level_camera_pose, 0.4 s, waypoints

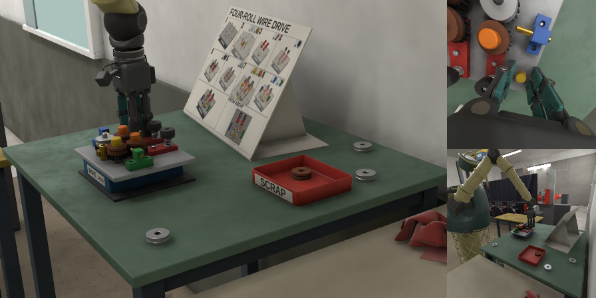R -208 446 1406, 0 100 0, -52 0 85, 32. Base. Camera 1379, -2 34 94, 100 5 0
R448611602500600500448500585032 B500500500

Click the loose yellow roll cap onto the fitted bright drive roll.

R448610602500600500448500585013
